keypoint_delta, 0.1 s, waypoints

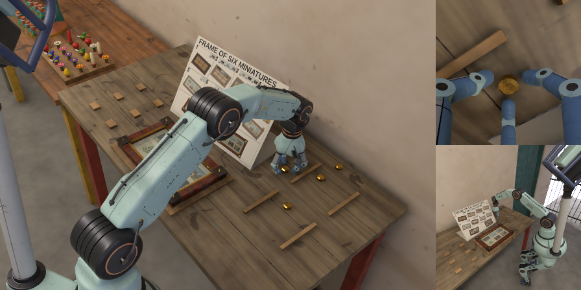R 235 1058 1011, 0 100 1, -91 0 41, 40, tips 0 -28 147, 24 14 146, -24 14 147. Base. Camera 1075, 1 69 72, 100 -1 0

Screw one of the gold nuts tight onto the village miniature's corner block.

R500503500505500499496500502t500500500i500500500m500500500 B500500500
